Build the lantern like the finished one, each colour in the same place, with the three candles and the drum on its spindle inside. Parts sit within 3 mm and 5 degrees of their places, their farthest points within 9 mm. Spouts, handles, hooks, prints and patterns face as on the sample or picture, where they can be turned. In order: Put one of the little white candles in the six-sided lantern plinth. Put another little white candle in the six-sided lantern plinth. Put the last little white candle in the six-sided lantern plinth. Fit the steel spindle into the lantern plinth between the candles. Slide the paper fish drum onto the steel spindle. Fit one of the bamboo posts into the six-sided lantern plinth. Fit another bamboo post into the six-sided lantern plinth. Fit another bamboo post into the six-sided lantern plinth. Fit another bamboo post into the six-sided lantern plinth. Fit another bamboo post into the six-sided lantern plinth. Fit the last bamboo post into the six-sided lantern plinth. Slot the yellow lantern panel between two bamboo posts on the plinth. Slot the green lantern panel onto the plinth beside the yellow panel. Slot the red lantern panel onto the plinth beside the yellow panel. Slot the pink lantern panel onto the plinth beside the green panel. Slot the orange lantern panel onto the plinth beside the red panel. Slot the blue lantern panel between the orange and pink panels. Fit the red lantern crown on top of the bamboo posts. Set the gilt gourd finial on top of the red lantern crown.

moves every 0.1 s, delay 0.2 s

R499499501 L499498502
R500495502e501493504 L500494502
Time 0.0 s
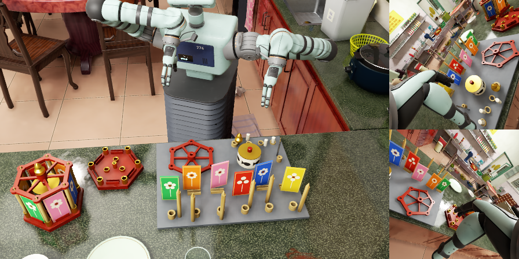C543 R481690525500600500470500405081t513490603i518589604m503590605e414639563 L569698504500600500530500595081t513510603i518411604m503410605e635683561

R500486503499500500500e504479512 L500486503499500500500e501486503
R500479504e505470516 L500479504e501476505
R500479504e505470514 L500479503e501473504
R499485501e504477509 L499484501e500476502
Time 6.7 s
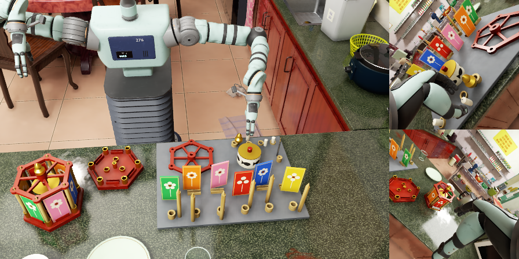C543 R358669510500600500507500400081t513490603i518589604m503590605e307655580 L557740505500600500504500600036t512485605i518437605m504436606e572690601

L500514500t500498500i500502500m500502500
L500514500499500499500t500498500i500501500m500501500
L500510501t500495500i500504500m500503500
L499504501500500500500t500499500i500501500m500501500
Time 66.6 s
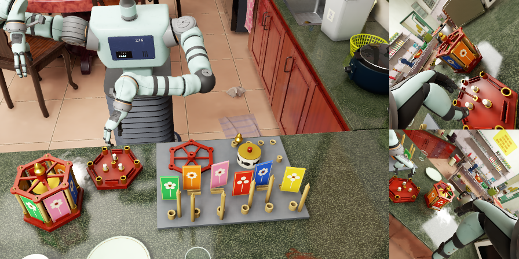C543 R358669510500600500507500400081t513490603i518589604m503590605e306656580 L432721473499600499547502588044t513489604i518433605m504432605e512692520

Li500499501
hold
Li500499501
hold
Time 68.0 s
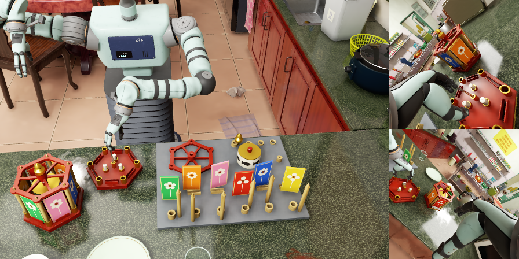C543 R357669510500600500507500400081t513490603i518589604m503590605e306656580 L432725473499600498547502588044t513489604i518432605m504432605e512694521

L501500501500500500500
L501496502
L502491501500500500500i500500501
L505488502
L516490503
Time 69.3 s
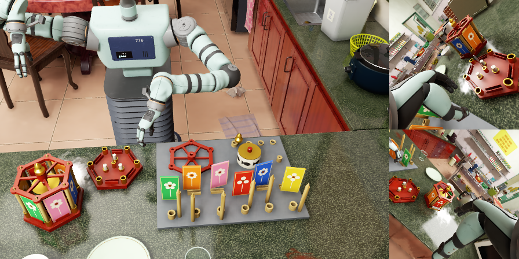C543 R358669510500600500507500400081t513490603i518589604m503590605e306656580 L468722474498600498549503587044t513489604i518432605m504432605e540693534

L550501503
L550501504500501500500
L550501504
L550502503501501499500
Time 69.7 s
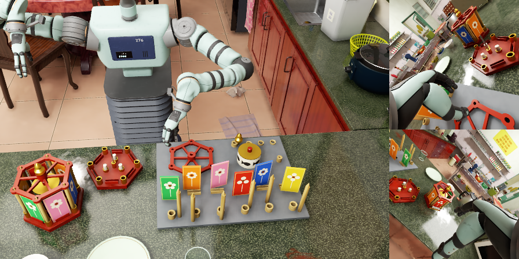C543 R358669510500600500507500400081t513490603i518589604m503590605e306656580 L491723475498600498550502587044t513489604i518432605m504432605e553692546

L550502503501501499500
L550502503
L549503503500501499500
L549503503
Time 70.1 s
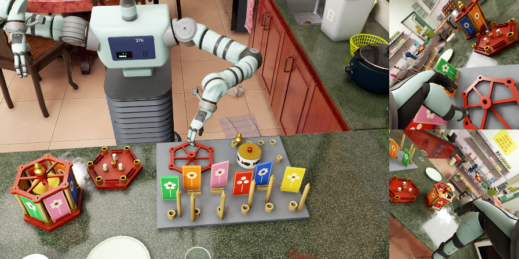C543 R358669510500600500507500400081t513490603i518589604m503590605e306656580 L510724476498600499551502586044t513489604i518432605m504432605e562689558

L549503503500501500500
L550504503
L549505503500501499500
L548507503
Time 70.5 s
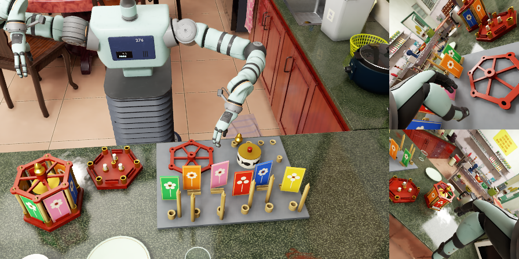C543 R358669510500600500507500400081t513490603i518589604m503590605e306656580 L532726477498600499552502585044t513489604i518432605m504432605e566688566

L545509503
L536511503
L524512503
L511507502501500499500
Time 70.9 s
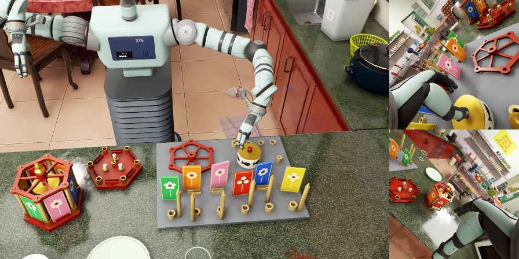C543 R358669510500600500507500400081t513490603i518589604m503590605e306656580 L552730478499600499553502585044t513489604i518432605m504432605e567690569

L503501501
hold
hold
hold
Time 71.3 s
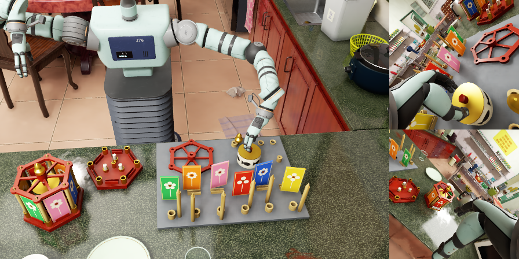C543 R358669510500600500507500400081t513490603i518589604m503590605e306656580 L555733478500600500553500585044t513489604i518432605m504432605e567691569

hold
L498498501
hold
hold
hold
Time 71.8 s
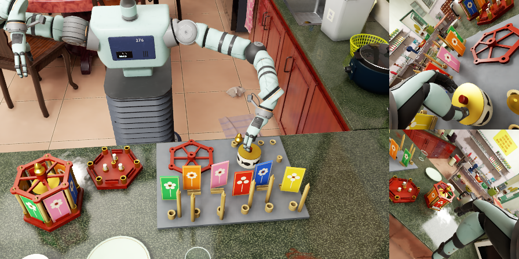C543 R358669510500600500507500400081t513490603i518589604m503590605e306656580 L555733478500600500553500585044t513489604i518432605m504432605e567691569

L500505500500501500500t500495500i500505500m500505500
L500510500
L499510500
L499508501t500496500i500504500m500504500
L500504501i500502500m500501500
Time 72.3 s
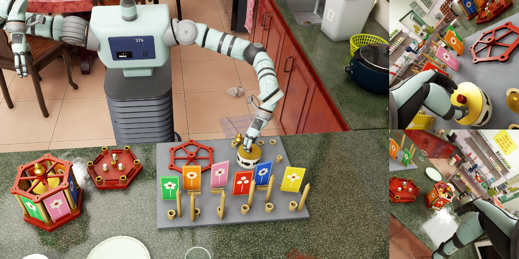C543 R358669510500600500507500400081t513490603i518589604m503590605e306656580 L555736477500600500554500584036t513485604i518436605m504436605e566693568

Lt500499500m500501500
Lt500499500
L499498501t500495499i500503500m500502500
Lt500495500
Lt499496500i501503500m499503500
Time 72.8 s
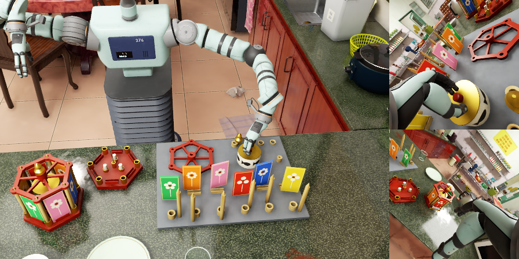C543 R358669510500600500507500400081t513490603i518589604m503590605e306656580 L555738477500600500554500584031t513482604i518439605m504438605e566693568

Lt500493500i501505499m500505499
Lt500493499i501505499m500505498
Lt501493499i500505499m500505498
Lt501493499i500505499m500505498
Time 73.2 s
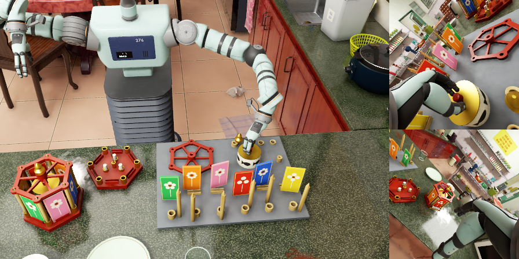C543 R358669510500600500507500400081t513490603i518589604m503590605e306656580 L555738477500600500554500584018t513474604i519445604m503444604e566693568

Lt501494499i499505498m500505498
Lt501493498i499505498m500505498
Lt500492498m500505498
Lt499492498
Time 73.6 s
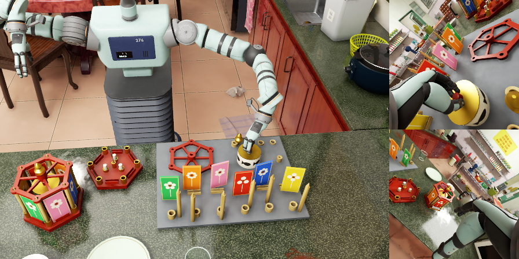C543 R358669510500600500507500400081t513490603i518589604m503590605e306656580 L555738477500600500554500584011t514471604i518448603m503447602e566693568

hold
Lt499491497
hold
L500497501
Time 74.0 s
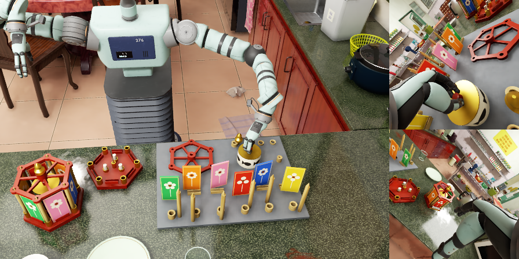C543 R358669510500600500507500400081t513490603i518589604m503590605e306656580 L555738477500600500554500584011t513471604i518448603m503448602e566693568

L500488501
L498480501
L492477501
L484478500
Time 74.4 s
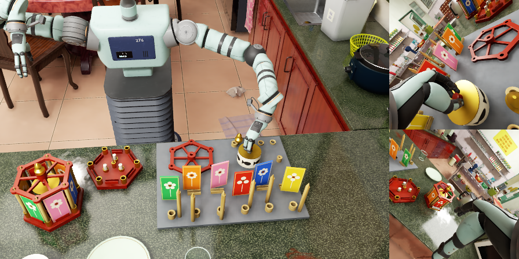C543 R358669510500600500507500400081t513490603i518589604m503590605e306656580 L555733477500600500554500584010t513471604i518448603m503447602e566691569

L471479499
L459481498
L453483497500499500500
L451485497
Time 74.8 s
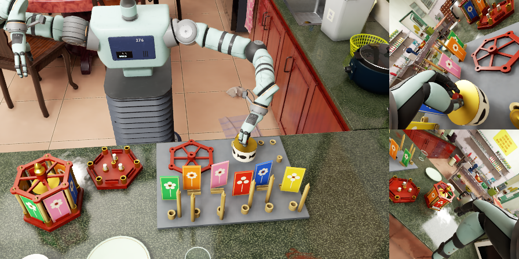C543 R358669510500600500507500400081t513490603i518589604m503590605e306656580 L542725477500600500554500584010t513471604i518448603m503447602e566687567

L450486497
L451487497500499501500
L451488497
L451488497
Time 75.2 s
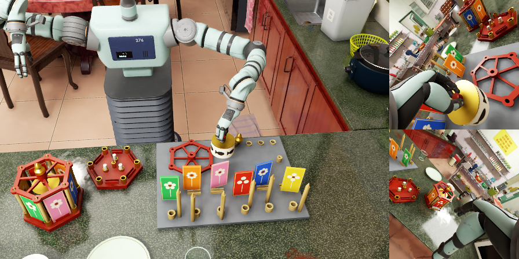C543 R358669510500600500507500400081t513490603i518589604m503590605e306656580 L521720475500600500552500585010t513471604i518448603m503447602e563686560

L451489498500499500500
L450489498
L450489497500499500500
L451489497
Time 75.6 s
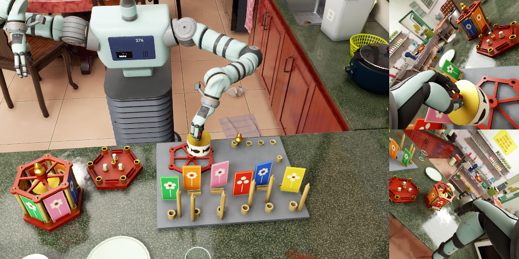C543 R358669510500600500507500400081t513490603i518589604m503590605e306656580 L501716474500600501551499586010t513471604i518448603m503447602e556686549

L451489497500499501500
L451490497
L451490498499499500500
L451490498499499500500
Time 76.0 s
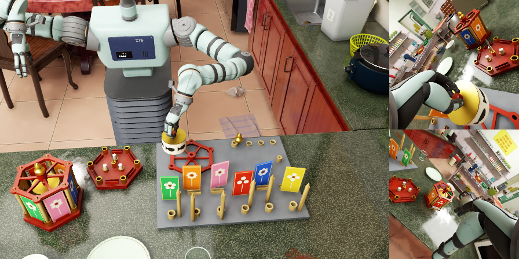C543 R358669510500600500507500400081t513490603i518589604m503590605e306656580 L479712472500600501550499587010t513471604i518448603m503447602e545684536

L451490498500499501500
L451491497500499501500
L451492497500499500500
L452493498
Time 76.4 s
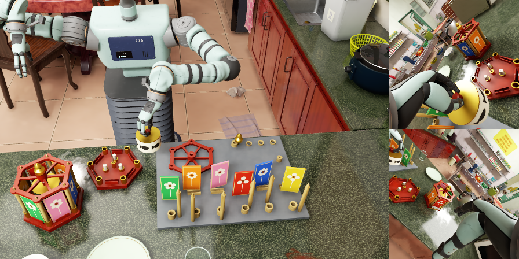C543 R358669510500600500507500400081t513490603i518589604m503590605e306656580 L457708471500600501548499588010t513471604i518448603m503447602e528681525

L453495498499499500500
L456498498e459501489
L468504499
L481509499
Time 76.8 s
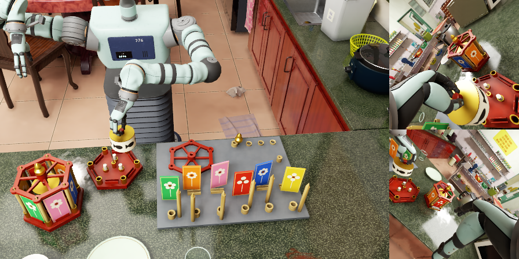C543 R357669510500600500507500400081t513490603i518589604m503590605e306656580 L435706469501600501547498588010t513471604i518448603m503447602e509678518

L493505500
L499501501
hold
hold
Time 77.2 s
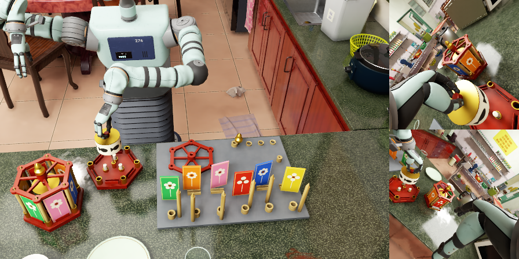C543 R358669510500600500507500400081t513490603i518589604m503590605e306656579 L427709468501600501547499588010t513471604i518448603m503447602e505680518

L501498502
hold
L502499501
L502502500502500499500
